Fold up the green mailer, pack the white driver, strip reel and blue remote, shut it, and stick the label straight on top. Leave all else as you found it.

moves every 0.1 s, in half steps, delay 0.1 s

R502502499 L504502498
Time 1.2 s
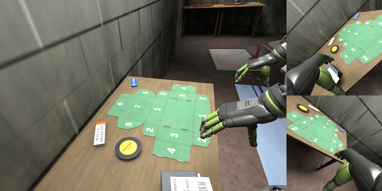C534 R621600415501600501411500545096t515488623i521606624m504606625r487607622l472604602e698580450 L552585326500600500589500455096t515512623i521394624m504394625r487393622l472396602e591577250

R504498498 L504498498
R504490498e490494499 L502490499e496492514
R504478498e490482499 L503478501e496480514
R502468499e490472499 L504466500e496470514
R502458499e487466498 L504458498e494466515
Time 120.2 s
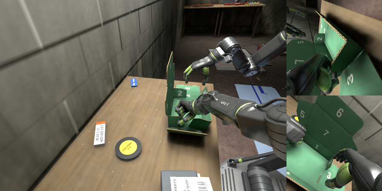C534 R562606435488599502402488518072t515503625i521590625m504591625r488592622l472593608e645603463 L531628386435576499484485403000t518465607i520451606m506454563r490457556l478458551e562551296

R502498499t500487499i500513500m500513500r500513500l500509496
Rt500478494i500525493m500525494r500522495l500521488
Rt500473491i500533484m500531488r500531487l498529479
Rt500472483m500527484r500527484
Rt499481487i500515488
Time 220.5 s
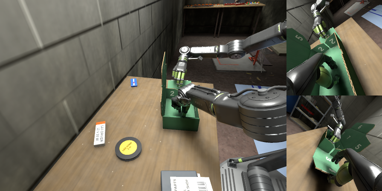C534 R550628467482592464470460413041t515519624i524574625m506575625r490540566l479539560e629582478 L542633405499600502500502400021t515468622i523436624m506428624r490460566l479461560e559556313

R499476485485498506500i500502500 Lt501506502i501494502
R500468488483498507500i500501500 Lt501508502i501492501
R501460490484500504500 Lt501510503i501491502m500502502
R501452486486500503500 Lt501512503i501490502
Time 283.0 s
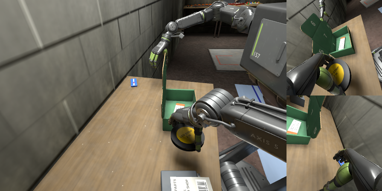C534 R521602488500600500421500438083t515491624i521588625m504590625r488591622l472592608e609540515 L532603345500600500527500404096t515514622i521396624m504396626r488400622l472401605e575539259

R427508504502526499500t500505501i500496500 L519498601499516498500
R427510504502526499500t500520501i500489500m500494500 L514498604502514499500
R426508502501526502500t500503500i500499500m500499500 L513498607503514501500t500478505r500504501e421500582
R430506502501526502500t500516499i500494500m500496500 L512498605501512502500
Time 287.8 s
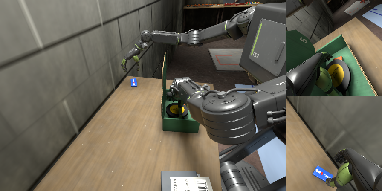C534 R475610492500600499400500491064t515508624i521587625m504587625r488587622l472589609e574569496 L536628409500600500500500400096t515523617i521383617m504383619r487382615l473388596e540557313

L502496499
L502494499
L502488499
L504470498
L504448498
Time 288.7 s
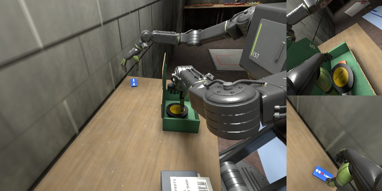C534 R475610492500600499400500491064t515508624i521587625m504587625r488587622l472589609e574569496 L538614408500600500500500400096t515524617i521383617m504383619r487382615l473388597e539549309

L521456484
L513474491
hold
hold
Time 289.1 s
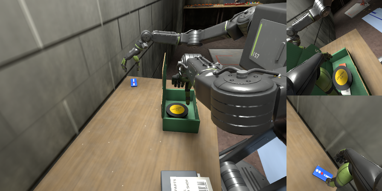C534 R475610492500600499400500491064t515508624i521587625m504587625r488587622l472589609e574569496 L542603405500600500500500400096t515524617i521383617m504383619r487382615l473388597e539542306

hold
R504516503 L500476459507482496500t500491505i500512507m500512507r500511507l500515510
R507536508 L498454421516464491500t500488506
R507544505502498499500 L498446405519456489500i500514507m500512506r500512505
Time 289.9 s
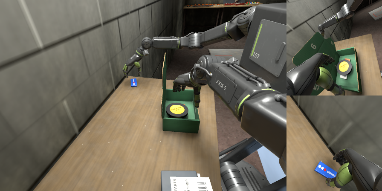C534 R476620494500600500401500490064t515508624i521587625m504587625r488587622l472589609e575573494 L541592384506599515535512407093t515509624i521402626m504399626r487399622l473410609e555540276

R504528498 L480452413517458489500t500489500i500511500m500512500r500512500l500504498
R501516497e498500492 L468454417518458490500t500488500i500512500m500512500r500512500l500506499
R501514497 L459458420518458490500t500488500i500513500m500512500r500512500
R502510499 L452460421517458489500t500489500i500512500m500512500r500512500l500505500
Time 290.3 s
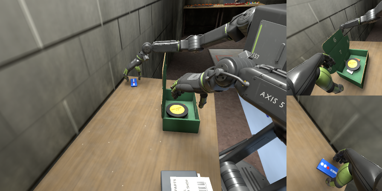C534 R476629494500600500401500490064t515508624i521587625m504587625r488587622l472589609e574576493 L535580364506595531567520428064t515495625i521417625m504416625r487416622l473422609e574538259

R502512499 L451460422517458489500t500489500i500505500m500511500r500510500l500503500
R502510499 L452456424516458491500t500489500i500505500m500505500r500505500
R502510499 L452456424516458491500t500498500i500501500m499500500r500503500
R503510501 L452458424517458489500t501490498i500509498m500503499
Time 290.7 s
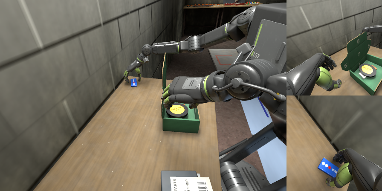C534 R476631494500600500401500490064t515508624i521587625m504587625r488587622l472589609e574576492 L524570348501589545588521456040t515482624i521427625m504429625r487428622l473427609e588537252

R502510499 L453458426517458489500t500496500i500502500m500502500
R502510499 L457462430516460491500t501487498i500505499m500503499
R502508499 L462466439514466492500t502476493i500511497m500507498
R503504501 L475476459509476495500t500495499i500502500m500501500
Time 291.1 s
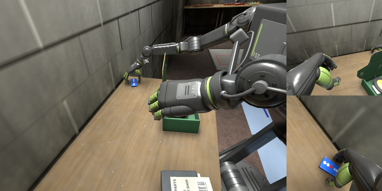C534 R476634494500600500401500490064t515507624i521587625m504587625r488587622l472589609e574577491 L513562332492583555598517488029t515475624i521432625m504430625r488429622l473428609e596536250

R503506501 L486486478504486498500t499508502i500495501m500498501
hold
L500496500
hold
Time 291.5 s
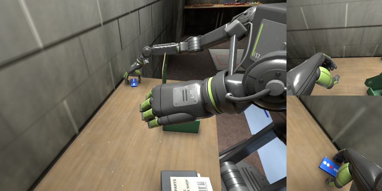C534 R476634494500600500401500490065t515507624i521587625m504586625r488587622l472589609e573577491 L508558326488581557599514501026t515473624i521432625m504431625r488429622l473428609e597535249

Rt499500500
hold
hold
L502500504
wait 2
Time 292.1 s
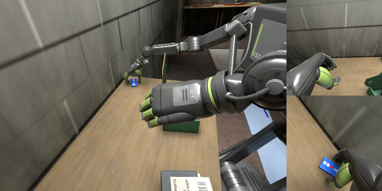C534 R476634494500600500401500490065t515507624i521587625m504586625r488587622l472589609e573577491 L508558326488581557599514501031t515476624i521431625m504430625r488429622l473428609e597535249

Rm499501501 L501498502
Rm499502501
Rt499501500
R504502500
R504496503500500500500
R504492503m500502500
Rt501500500
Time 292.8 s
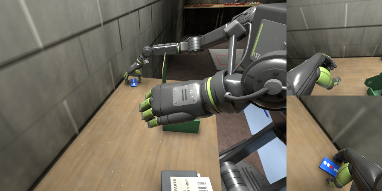C534 R476634494500600500401500490065t514507624i521587625m503587626r488587622l472589609e574577491 L508558326488581557599514501031t515476624i521431625m504430625r488429622l473428609e596536250

Rm501499499
hold
hold
Rt500505500i500495500m500495500r500495500l500495500
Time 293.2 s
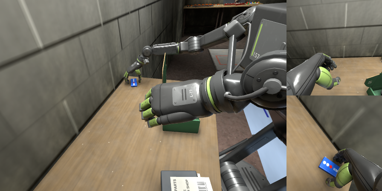C534 R476633494500600500401500490065t515507624i521587625m504587625r488587622l472589609e574577491 L508558326488581557599514501031t515476624i521431625m504430625r488429622l473428609e596536249

hold
Rt500505500i500495500m500495500l500495500
Rt500504500i500495500m500495500r499495500l500496500
Rt500504500i500495500m500495500r499495500l500495500
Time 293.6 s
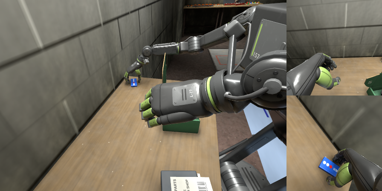C534 R476633494500600500401500490055t515512624i521581625m504582625r488582622l472583609e574577491 L508558326488581557599514501031t515476624i521431625m504430625r488429622l473428609e596536249

Rt500504500i500495500m500495500r500495500
Rt500504500i500495500m500495500r500495500l500496500
Rt500504500i500495500m500495500r500495500l500495500
Rt500504500i500495500m500495500r500495500l500495500
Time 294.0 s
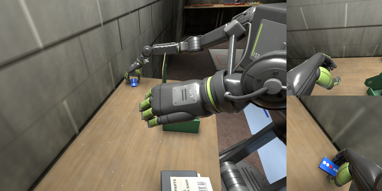C534 R476633494500600500401500490044t515517624i521575625m504576625r487576622l472578609e574577491 L508558326488581557599514501031t515476624i521431625m504430625r488429622l473428609e596536249

Rt500504500i500495500m500495500r500494500l500495500
Rt500499500i500499500m500495500r500495500l500495500
Rt500505499i500498499m500500499r500495500l500496500
R502498499t500515497i500494498m500499499r500498499
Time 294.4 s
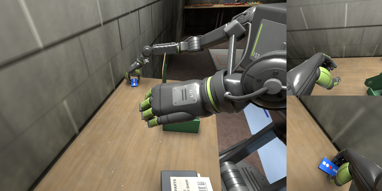C534 R476633494500600500401500490040t516517625i521572626m504571625r487570622l472572609e574577491 L508558326488581557599514501031t515476624i521431625m504430625r488429622l473428609e596536249

Rt501524495i500490498m500498499r500498499
Ri500489498m500496499r500497499
Ri500488498m500494499r501497499l500499500
Rt500521495i500487497
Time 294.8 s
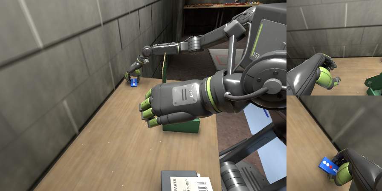C534 R476633494500600500401500490037t516520624i521572625m504572625r487571622l472570609e574577491 L508558326488581557599514501031t515476624i521431625m504430625r488429622l473428609e596536249

hold
Rl500499500
hold
R502494499
R502490499
R503486501
R503482501
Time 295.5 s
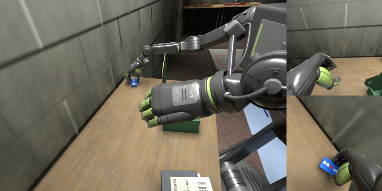C534 R476633494500600500401500490037t516520624i521572625m504572625r488570621l472569609e574577491 L508558326488581557599514501031t515476624i521431625m504430625r488429622l473428609e596536249

R502476499
R508458498r500499500
R520436496
R535426492
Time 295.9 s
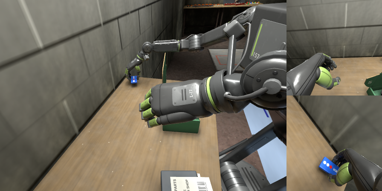C534 R477625494500600500401500490037t515520624i521572625m504572625r488570621l472569609e575575493 L508558326488581557599514501031t515476624i521431625m504430625r488429622l473428609e596536249

R543426488
R548432483
R548440483
R538456486
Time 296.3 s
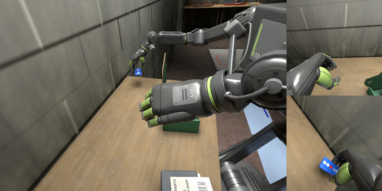C534 R486610491500600501401500490037t515520624i521572625m504572625r488570621l472569609e583570501 L508558326488581557599514501031t515476624i521431625m504430625r488429622l473428609e596536249

R525474491
R511486496
hold
hold
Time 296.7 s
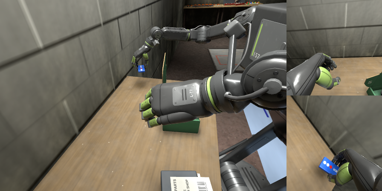C534 R490605489500600501401500490037t515520624i521572625m504572625r488570621l472569609e588567505 L508558326488581557599514501031t515476624i521431625m504430625r488429622l473428609e596536250

hold
hold
R544496492500502500500
R584492486498504501500e575452541
R601490484498504501500e587424546 L504496500
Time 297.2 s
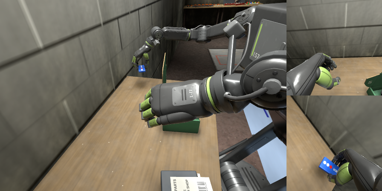C534 R491605489500600500401500490037t515520624i521572625m504572625r488570621l472569609e591565507 L508558326488581557599514501031t515476624i521431625m504430625r488429622l473428609e596536249

R601492484500504500500e576398538
R599494480499504498500t502521495i499487497m501493497
R593492479499504498500
R587492480499504498500e531350494
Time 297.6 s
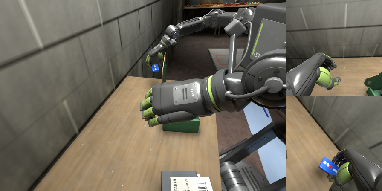C534 R515604485499600500400499494037t515520624i521572625m504572625r488570621l472569609e609542515 L508558327488581557599514501031t515476624i521431625m504430625r488429622l473428609e596535250

R580494484499504498500
R556494490
R531496494
R513498500
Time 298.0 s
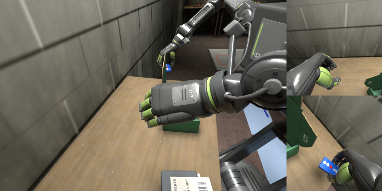C534 R531603481500600500400500496037t516520624i521572625m505572625r488569621l472569609e614517513 L508558326488581557599514501031t515476624i521431625m504430625r488429622l473428609e596535250

hold
hold
hold
hold
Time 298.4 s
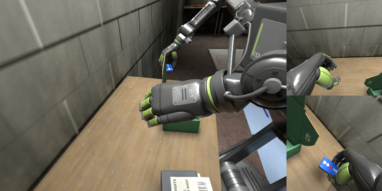C534 R532603481500600500400500496037t516520624i521572625m505572625r488569621l472569609e615516513 L508558326488581557599514501031t515476624i521431625m504430625r488429622l473428609e596535250

hold
R499498498
R495498496 B499500499
R492498493 B497499497
R489498492500498500500 B496498496
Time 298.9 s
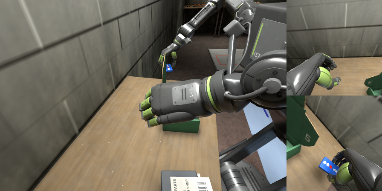C534 R532603480500600500400500496037t516520624i521572625m505572625r488569621l472569609e615517513 L508558327488581557599514501031t515476624i521431625m504430625r488429622l473428609e596535250

R485498490 B494498495
R480496488501498502500 B493498494
R477496483498496501500 B492497493
R472498481 B491497492
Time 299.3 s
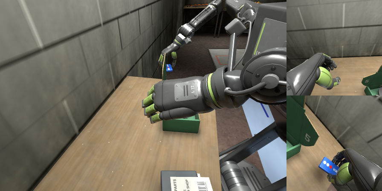C534 R532603481500600500400500496037t516520624i521572625m505572625r488569621l472569609e617523515 L510558329489581557599514499031t515476624i521431625m504430625r488429622l473428609e597535251

R468498479501496502500 B490496490
R467498477501496502500 B489496489
R465496478501496502500 B488496489
R462496477500496500500 B487496489
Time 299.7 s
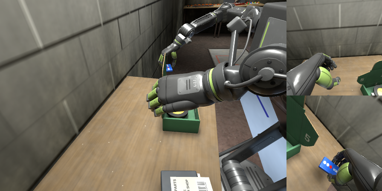C534 R532603481500600500400500496037t516520624i521572625m505572625r488569621l472569609e622539518 L513558335491581558599514496031t515476624i521431625m504430625r488429622l473428609e597535253

R461496474500496500500 B487496489
R460498472501494502500 B487495488
R459498470501494502500 B487495487
R458498473500494500500 B487495487
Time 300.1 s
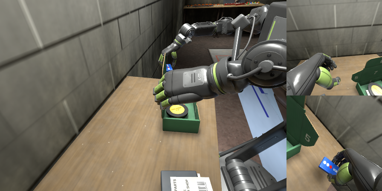C534 R532603481500600500400500496037t516520624i521572625m505572625r488569621l472569609e624559517 L517558340492581558599514493031t515476624i521431625m504430625r488429622l473428609e598535256

R458496473500496500500r499500501 B487496488
R460496472501496502500 B486496488
R462496473501496502500 B487496489
R465496474500496500500r500498500 B488495489
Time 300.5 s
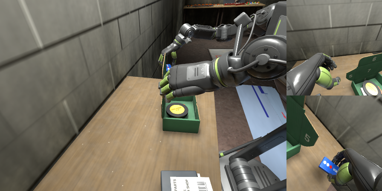C534 R532603481500600500400500496037t516520624i521572625m505572625r487570622l472569609e624569513 L522558347495581558598514489031t515476624i521431625m504430625r488429622l473428609e600535260

R464498476500496500500 B488495489
R466498480501496502500 B489496490
R472498481501496502500 B490497491
R474496482500496500500 B491497492
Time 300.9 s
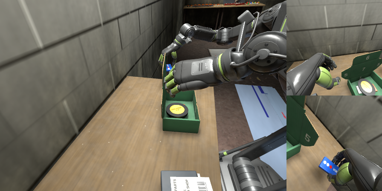C534 R532603481500600500400500497037t516520624i521572625m505572625r487569622l472569609e624573511 L526558352497581558598514486031t515476624i521431625m504430625r488429622l473428609e601535262

R478498485 B492497493
R482498487501498502500 B494498494
R486498492501498502500 B495498495
R489496492 B496499496
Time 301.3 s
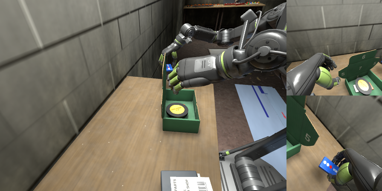C534 R533603481500600500400500497037t516520624i521572625m505572625r487569622l472569609e625575509 L528558355498581558598514484031t515476624i521431625m504430625r488429622l473428609e602535264

R495498496
hold
R501498497
hold
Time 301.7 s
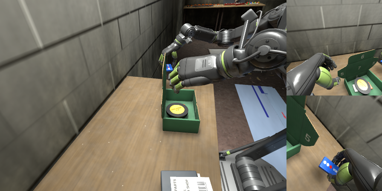C534 R533603481500600500400500497037t516520624i521572625m505572625r487569622l472569609e625575508 L529558356498581558598514483031t515476624i521431625m504430625r488429622l473428609e602535265

hold
hold
R543498483500494500500
R582500467500490500500m499494498r500497499
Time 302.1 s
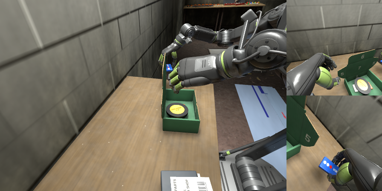C534 R533603480500600500400500496037t516520624i521572625m505572625r487569622l472569609e625575508 L529558356498581558598514483031t515476624i521431625m504430625r488429622l473428609e602535265

R594500460500488500500
R587500455499488498500
R561500441499490498500t501521495r501499500
R535498426
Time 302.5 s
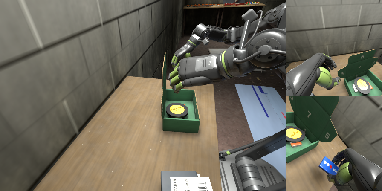C534 R552603470500600501401500488037t516520624i521572625m504571625r487567621l472569609e637573513 L529558356498581559598514483031t515476624i521431625m504430625r488429622l473428609e602535265

R510498410
R492498402500498500500
R486498398
R486496398
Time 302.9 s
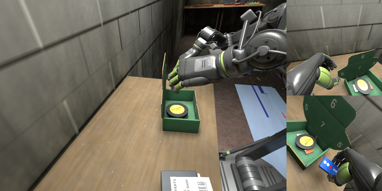C534 R553603450500600500401500486037t516520624i521572625m504571625r488567621l472569609e629580507 L529558356498581558598514483031t515476624i521431625m504430625r488429622l473428609e602535265

R484496399
R481498399500502500500
R478498401500506500500
R475498404498506501500
